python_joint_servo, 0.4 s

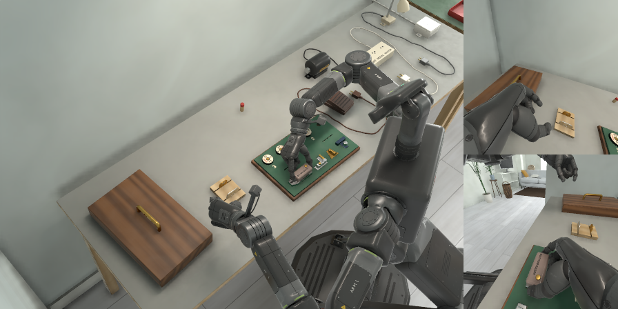R joints 82 50 -85 120 108 -50 5, 321 -38 51, -53 22 -82, 41 91 -2, 47, tips 14 5 125, 15 89 126, 7 45 63, -10 43 56, -22 41 51. L joints 60 86 -44 124 85 -43 67, 479 262 184, 15 -69 -71, -98 -21 0, 24, tips 16 -20 124, 15 -74 125, 6 -43 74, -10 -40 66, -22 -39 60. Torso joints 190. Base. Camera 191 958 1406, 23 -56 -80, -91 -41 3
right.servo_j([1.423, 0.867, -1.480, 2.102, 1.889, -0.878, 0.083])
right.gripper.move(0.047)
right.move_thumb(0.014, 0.005, 0.125)
right.move_index(0.015, 0.089, 0.126)
right.move_middle(0.007, 0.045, 0.063)
right.move_ring(-0.010, 0.043, 0.056)
right.move_little(-0.022, 0.041, 0.051)
left.servo_j([1.053, 1.494, -0.766, 2.156, 1.481, -0.743, 1.174])
left.gripper.move(0.024)
left.move_thumb(0.016, -0.020, 0.124)
left.move_index(0.015, -0.074, 0.125)
left.move_middle(0.006, -0.043, 0.074)
left.move_ring(-0.010, -0.040, 0.066)
left.move_little(-0.022, -0.039, 0.060)
torso.move(0.190)
base.move(0.000, 0.000, 0.000)

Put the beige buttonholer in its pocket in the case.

right.servo_j([1.412, 0.866, -1.485, 2.099, 1.880, -0.871, 0.078])
right.gripper.move(0.032)
right.move_thumb(0.015, 0.024, 0.124)
right.move_index(0.015, 0.071, 0.126)
right.move_ring(-0.011, 0.042, 0.056)
right.move_little(-0.021, 0.041, 0.051)
left.move_middle(0.006, -0.043, 0.073)
left.move_little(-0.021, -0.039, 0.060)
